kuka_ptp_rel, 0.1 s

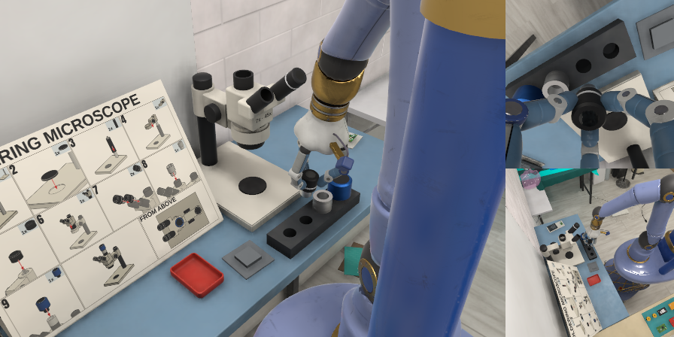R joints 16 4 -7 133 13 37 -79, 388 -103 129, 17 7 -98, 68 72 17, 25, tips 0 -21 144, 17 10 145, -17 10 144. Torso joints 472. Base. Camera -187 339 678, 70 -40 -59, -51 -86 -2

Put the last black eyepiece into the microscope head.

PTP_REL {A1 0.81, A2 -4.38, A3 -1.15, A4 0.78, A5 3.13, A6 1.42, A7 -3.72}
GRIP(10.1)
